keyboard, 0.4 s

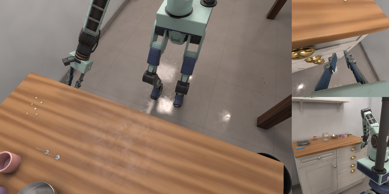R -410 695 476, -51 79 -34, -83 -34 45, 30. Camera 1514, -4 87 50, 100 4 0

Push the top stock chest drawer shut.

> d21 r30 w48 i1 z50
